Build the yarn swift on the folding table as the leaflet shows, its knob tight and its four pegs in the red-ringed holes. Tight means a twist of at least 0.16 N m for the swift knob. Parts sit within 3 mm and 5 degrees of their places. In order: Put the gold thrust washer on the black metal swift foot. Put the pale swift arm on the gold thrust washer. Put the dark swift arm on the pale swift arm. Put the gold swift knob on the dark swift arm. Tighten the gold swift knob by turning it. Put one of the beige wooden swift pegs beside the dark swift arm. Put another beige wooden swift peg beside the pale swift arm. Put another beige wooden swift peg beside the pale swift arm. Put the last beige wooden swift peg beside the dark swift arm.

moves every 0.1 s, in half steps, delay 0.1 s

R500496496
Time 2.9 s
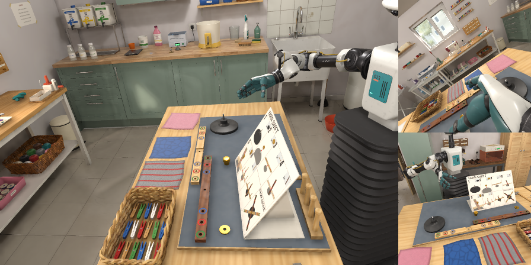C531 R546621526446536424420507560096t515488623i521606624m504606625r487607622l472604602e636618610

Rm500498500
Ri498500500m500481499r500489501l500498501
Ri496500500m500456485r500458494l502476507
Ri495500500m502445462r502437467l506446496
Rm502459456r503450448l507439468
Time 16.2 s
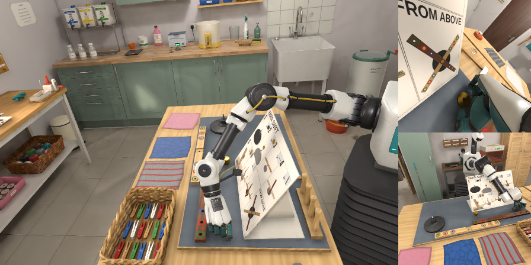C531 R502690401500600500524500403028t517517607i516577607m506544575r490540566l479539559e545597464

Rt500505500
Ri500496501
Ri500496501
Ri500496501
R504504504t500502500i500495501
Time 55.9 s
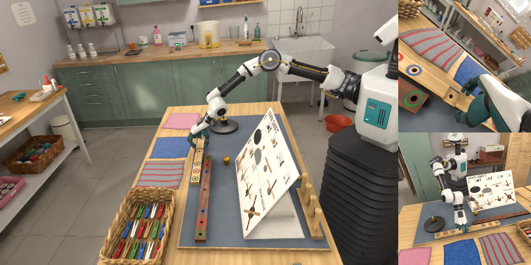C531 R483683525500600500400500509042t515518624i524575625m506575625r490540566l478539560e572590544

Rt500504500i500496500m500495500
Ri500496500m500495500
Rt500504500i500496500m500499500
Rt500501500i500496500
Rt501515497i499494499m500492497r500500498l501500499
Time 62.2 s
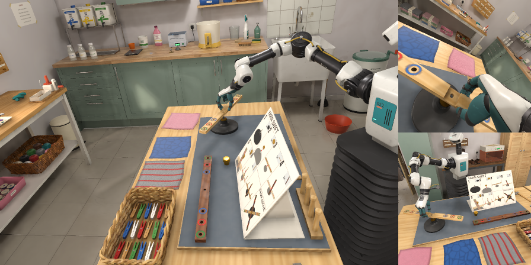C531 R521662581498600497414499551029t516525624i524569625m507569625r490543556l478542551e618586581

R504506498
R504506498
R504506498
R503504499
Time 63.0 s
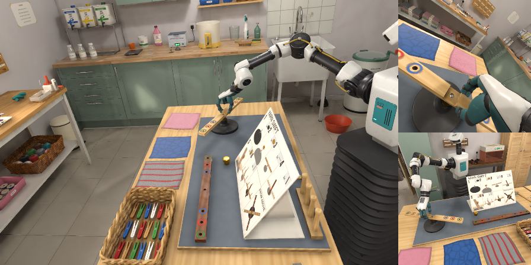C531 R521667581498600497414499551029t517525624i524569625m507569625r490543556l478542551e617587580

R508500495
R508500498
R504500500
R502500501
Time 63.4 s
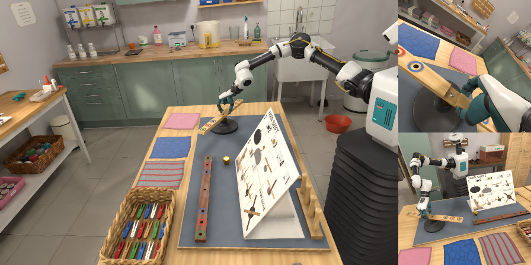C531 R522667581497600497414499551029t517525624i524569625m507569625r490543556l478542551e617588581

R501500498t503543480m498478491
R502502497
R501506498
R501506498
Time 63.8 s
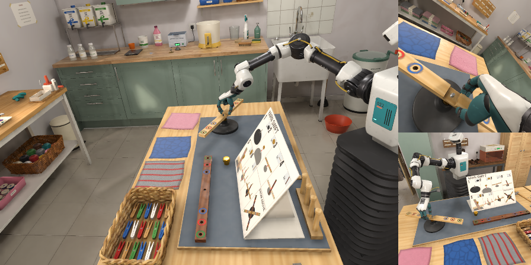C531 R522669581498600497414499551029t517525624i524569625m507569625r490543556l478542551e616588581

R503506499
R504504498
hold
hold
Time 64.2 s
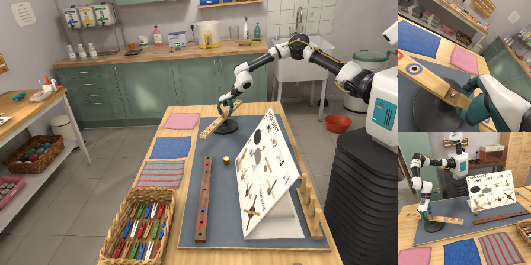C531 R521671581498600497414499551029t516525624i524569625m507569625r490543556l478542551e616588580

hold
Rt502523493i499489497m499488496
Rt499500500i500499500m500499500
Rt500498500i500502500m500502500
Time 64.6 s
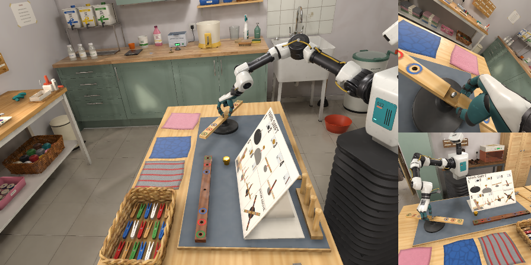C531 R521671581498600497414499551030t516524624i524569625m506569625r490543556l478542551e616588580

Rt500497500i500504500m500504500
Rt500490499i500511500m500510499r500499502l500499501
Rt500486499i500514500m500513499r500500504l500500503
Rt500491500i500507500m500508500r500499503l500499503
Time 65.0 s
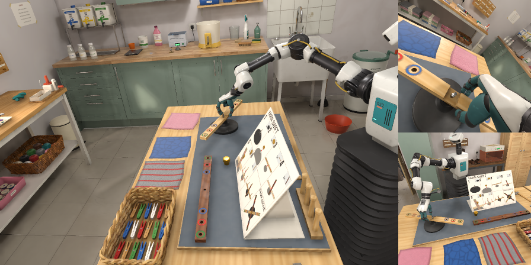C531 R521671581497600497414499551051t515514624i524580625m507579625r490542558l478541552e616588580

Rt500498500i500501500m500502500r500498506l501497504
Rr500498505l501498505
Rr500499505l500500503
Rr500500502l500500503
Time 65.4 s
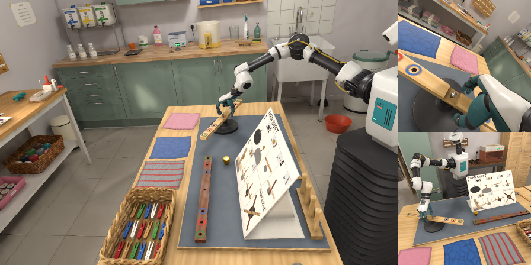C531 R521671581497600497414499551055t515511624i524581625m507581625r490540564l479539557e616588580

Rr500500502
R503488499
R503472499
R504452498
R505438496
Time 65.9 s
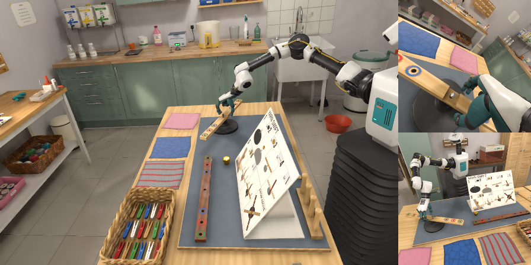C531 R521669581497600497414499551055t515512624i524581625m507581625r490540566l478539559e616588580

R505438489503500502500t500504500i500498500m500499500
R502454475506502506500t500511500i500495500m500495500r500500498l501501498
R502474471506502509500t500505500i500498500m500498500r500500499l501500500
R501488479t500499500r500500501
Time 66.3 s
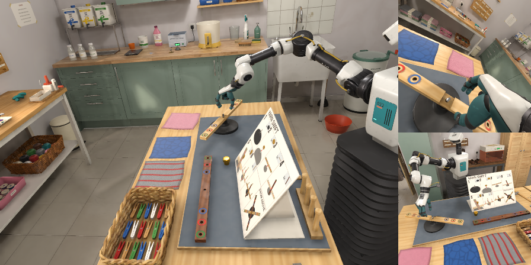C531 R521659579495600499415497552049t515516624i524579625m506580625r490540566l479539559e619584581

Rr500500501l500500501
Ri500501500
hold
B500500501
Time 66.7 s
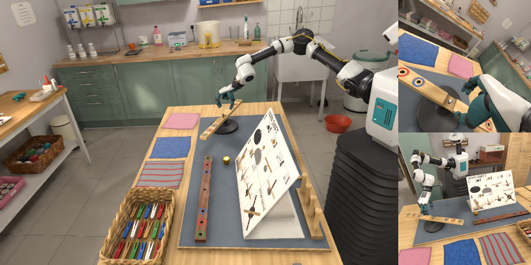C531 R521658577493600500415494552049t515515624i524579625m507579625r490540566l479539559e619583580

B502502508
B505504521
B509507536
B512511549
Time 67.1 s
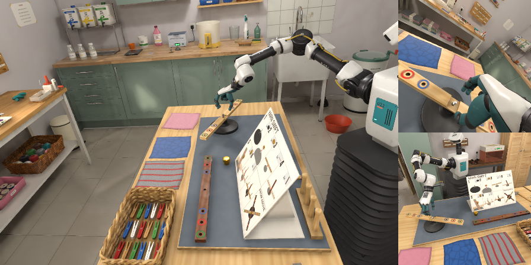C531 R518657572493600500413494550049t515515624i524579625m506579625r490540566l479539559e615583577

B515514560
B517515567
B517515571
B517516572
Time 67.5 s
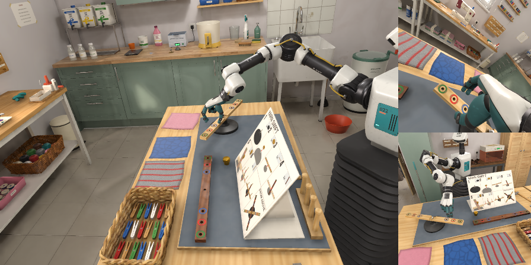C531 R497657528493600499405494531049t515515624i524579625m507579625r490540566l479539559e589582549

B516515568
B515513562
B512511552
B510509540
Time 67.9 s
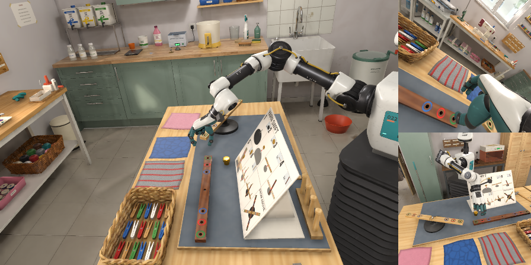C531 R486657482494600498401494512049t515515624i524579625m507579625r490540566l479539559e573583523

B506505525
B503502510
hold
hold
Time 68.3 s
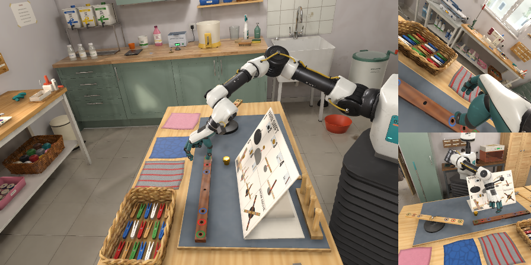C531 R485658467494600497400494506049t515515624i524579625m507579625r490540566l479539559e570583516

hold
hold
R510518485503502501500
R516538472503504501500
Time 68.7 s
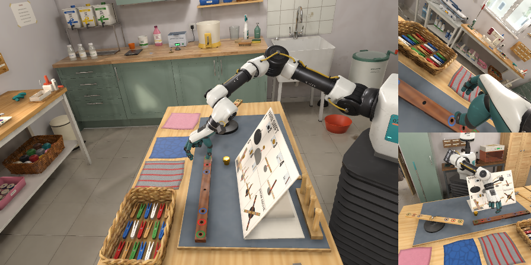C531 R485658467494600497400494506049t515515624i524579625m507579625r490540566l479539559e570583516

R519552460502504496500
R516552454503504494500
R511546459502504492500
R509534467501502493500
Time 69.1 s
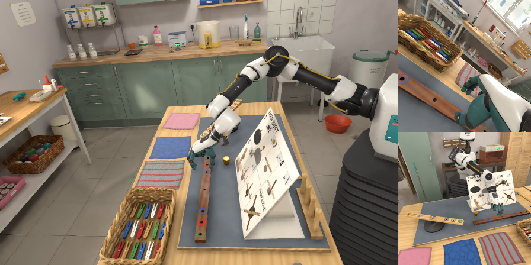C531 R487667461496600499400496508049t515515624i524579625m507579625r490540566l479539559e566580505

R506516483500500496500
R503502494
hold
hold
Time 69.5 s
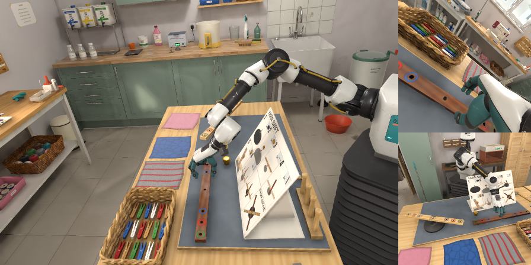C531 R488672456499600500400499509049t515515624i524579625m507579625r490540566l479539559e564580498

hold
R504520500
R505542502499500498500
R504552502
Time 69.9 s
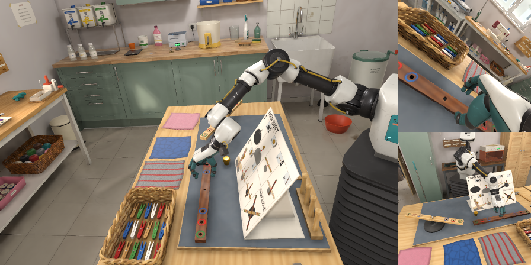C531 R488673456499600500400499509049t515515624i524579625m507579625r490540566l479539559e564580497

R503542501t500505500i500495500m500495500
R503532501
R504522500i500495500m500495500
R504510500t500503500i500495500m500495500
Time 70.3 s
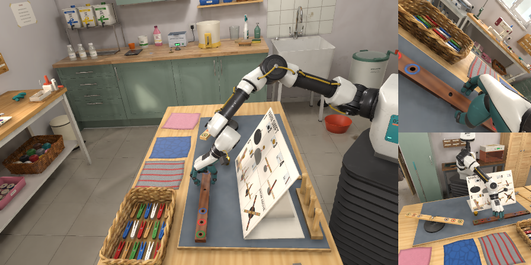C531 R488684457500600500400501509041t515519624i524575625m506575625r490540566l479539559e561585493

Rt500503500i500495500m500495500
Ri500495500m500495500
Rt499503500i500501500m500501500
Rt500499500i500499500m499500500
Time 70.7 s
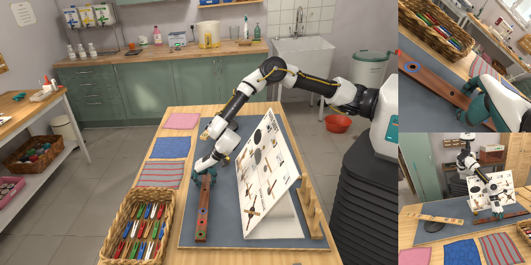C531 R488685457500600500400500509034t515521624i524570625m506570625r490540566l479539559e561585493

Rt501515497i499492498m499492497r500500499l500500499
R503496501t503532490i498482495m499483494r500500497l500500497
Rt505543482i497477493m500478491
Rr500500497l501501497
Rt505543480i497477492m499479491r500500497l501501498
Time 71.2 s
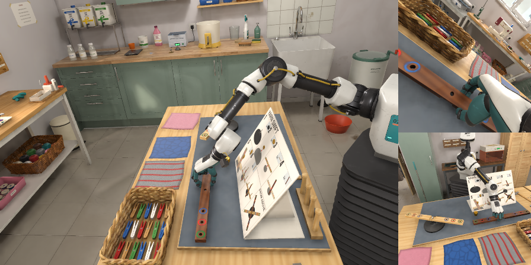C531 R488685457500600500400500509030t515524624i524569625m506568625r490540564l479539557e561585493

Rl501501498
R503490501r500500497l500500498
R503480501
R504470500t505542481m500478491r500501497l500500498
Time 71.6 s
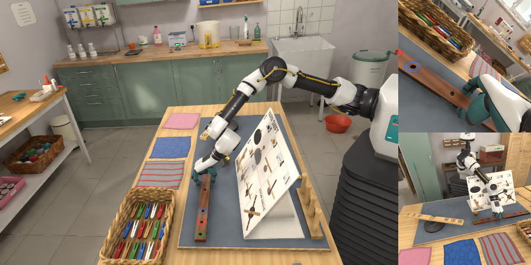C531 R488685457500600500400500509029t515524624i523569625m506569625r490540560l479540554e561585493

R504466500
R504462500500504500500
R504458500500510500500r499501498l500501499
R506454503500516500500
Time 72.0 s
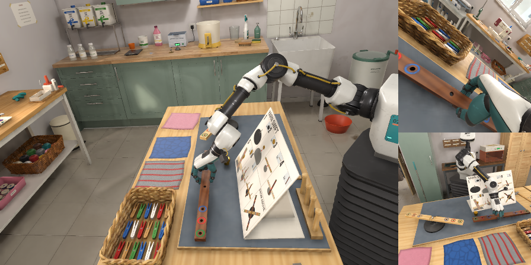C531 R489678457500600500401501511029t515524624i523569625m507569625r490541558l479540552e563582496

R508448509500524500500
R511444515500530500500
R513442518498536501500i498477492r500502499l500501499
R516442523498538501500
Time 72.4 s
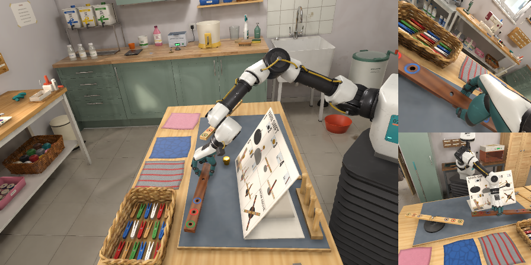C531 R489670458500600499403500525029t515524624i523569625m507569625r490542556l478541552e565578496

R514444529500538500500
R512450530500538500500
R512456530500536500500
R513466527500532500500
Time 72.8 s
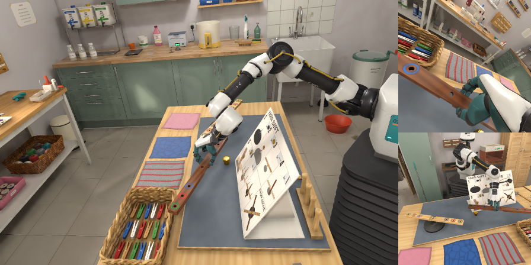C531 R491659464500600499414500552029t515524624i524568625m507569625r490543556l478542551e568574498

R512474525500524500500
R508482518500516500500
hold
R504494502
